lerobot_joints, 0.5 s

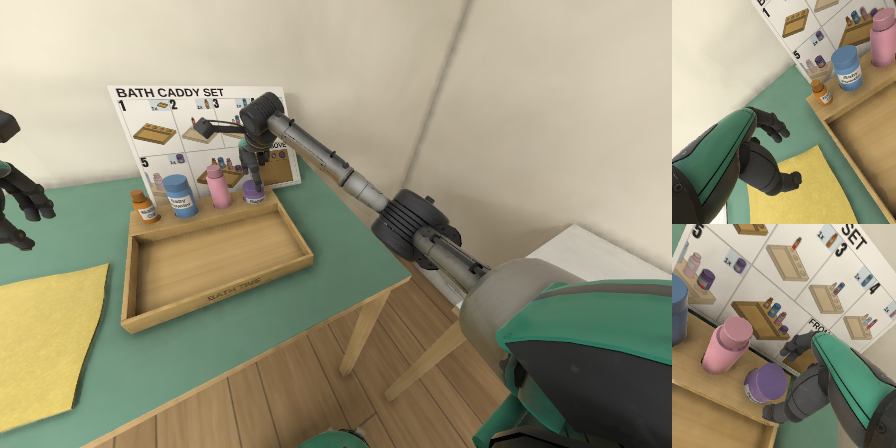R joints 79 22 -48 68 35 -77 31, 725 -151 98, 3 -1 -100, 100 -1 3, 75, tips 15 1 124, 24 91 126, 6 91 125, -10 41 60, -22 40 54. L joints 123 55 -103 106 72 -67 56, 592 194 159, 1 0 -100, -100 0 -1, 52, tips 15 -13 125, 24 -80 126, 7 -80 126, -10 -40 66, -21 -40 59. Torso joints 175. Base. Head -31 31. Camera 171 -46 425, 61 -44 -66, -50 -86 11
{"right_j1.pos": 79.3, "right_j2.pos": 21.8, "right_j3.pos": -47.5, "right_j4.pos": 68.1, "right_j5.pos": 35.4, "right_j6.pos": -77.0, "right_j7.pos": 31.2, "right_grip.pos": 78, "right_thumb_x.pos": 15.1, "right_thumb_y.pos": 1.0, "right_thumb_z.pos": 124.4, "right_index_x.pos": 24.1, "right_index_y.pos": 91.0, "right_index_z.pos": 125.6, "right_middle_x.pos": 6.4, "right_middle_y.pos": 90.7, "right_middle_z.pos": 125.5, "right_ring_x.pos": -10.1, "right_ring_y.pos": 40.6, "right_ring_z.pos": 59.6, "right_little_x.pos": -21.8, "right_little_y.pos": 40.1, "right_little_z.pos": 53.7, "left_j1.pos": 122.6, "left_j2.pos": 54.7, "left_j3.pos": -103.0, "left_j4.pos": 106.2, "left_j5.pos": 71.8, "left_j6.pos": -67.4, "left_j7.pos": 56.3, "left_grip.pos": 54, "left_thumb_x.pos": 15.0, "left_thumb_y.pos": -13.2, "left_thumb_z.pos": 124.6, "left_index_x.pos": 23.6, "left_index_y.pos": -80.2, "left_index_z.pos": 125.8, "left_middle_x.pos": 6.6, "left_middle_y.pos": -80.1, "left_middle_z.pos": 125.6, "left_ring_x.pos": -10.2, "left_ring_y.pos": -40.3, "left_ring_z.pos": 65.8, "left_little_x.pos": -21.1, "left_little_y.pos": -39.6, "left_little_z.pos": 59.2, "t1.pos": 174.5, "forward.pos": 0.0, "left.pos": 0.0, "turn_left.pos": 0.0, "pan.pos": -30.7, "tilt.pos": 30.8}

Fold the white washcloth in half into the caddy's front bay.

{"right_j1.pos": 88.6, "right_j2.pos": 20.3, "right_j3.pos": -46.7, "right_j4.pos": 65.4, "right_j5.pos": 39.0, "right_j6.pos": -84.0, "right_j7.pos": 29.0, "right_grip.pos": 79, "right_thumb_x.pos": 15.0, "right_thumb_y.pos": 1.6, "right_thumb_z.pos": 124.4, "right_index_x.pos": 24.1, "right_index_y.pos": 92.4, "right_index_z.pos": 125.5, "right_middle_x.pos": 6.4, "right_middle_y.pos": 92.0, "right_middle_z.pos": 125.4, "right_ring_x.pos": -10.0, "right_ring_y.pos": 40.6, "right_ring_z.pos": 66.1, "right_little_x.pos": -21.4, "right_little_y.pos": 39.5, "right_little_z.pos": 59.5, "left_j1.pos": 122.5, "left_j2.pos": 54.7, "left_j3.pos": -103.0, "left_j4.pos": 106.2, "left_j5.pos": 71.8, "left_j6.pos": -67.4, "left_j7.pos": 56.3, "left_grip.pos": 54, "left_thumb_x.pos": 14.6, "left_thumb_y.pos": -12.7, "left_thumb_z.pos": 124.6, "left_index_x.pos": 24.0, "left_index_y.pos": -80.1, "left_index_z.pos": 125.7, "left_middle_x.pos": 6.5, "left_middle_y.pos": -80.2, "left_middle_z.pos": 125.5, "left_ring_x.pos": -10.2, "left_ring_y.pos": -40.4, "left_ring_z.pos": 65.9, "left_little_x.pos": -20.8, "left_little_y.pos": -39.6, "left_little_z.pos": 59.1, "t1.pos": 174.9, "forward.pos": 0.0, "left.pos": -0.1, "turn_left.pos": 0.0, "pan.pos": -30.7, "tilt.pos": 30.8}
